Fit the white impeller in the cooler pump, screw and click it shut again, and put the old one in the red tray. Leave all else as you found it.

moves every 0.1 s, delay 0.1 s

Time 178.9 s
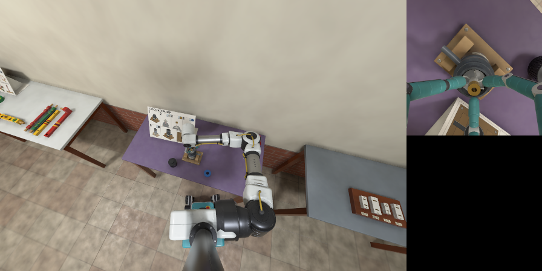C561 R477765359500600500401500486027t500480699i517510699m483509699e565682334

R499499499500422500500
R499499499501422500500
R499499499501423500500
R500499499501423500500
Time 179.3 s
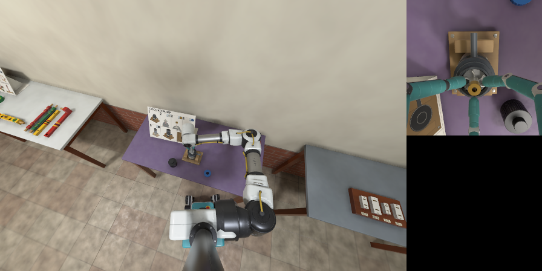C561 R477765359500600500442500419027t500480699i517510699m483509699e565677336

R499499499500422500500e499486503
R500499499500422500500t500503500i498499500m503499500
R499499499500422500500t500505500i496498500m504498500
R499499499500426500500t500505500m504498500
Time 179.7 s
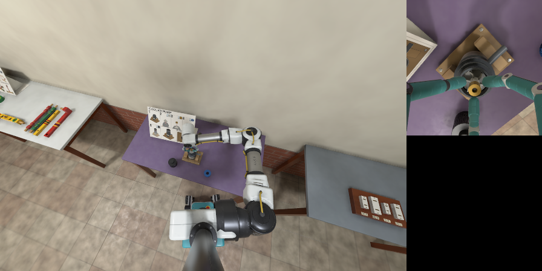C561 R477765359500600500519500402022t500483699i515509699m485509699e564673337

R499499499500446500500t500505500i496497500m504498500
R499499499500473500500t500505500i496497500m504498500e500494501
R499499499500510500500t500505500i496497500m504498500
R499499498500541500500t500502499i498499499m502499499
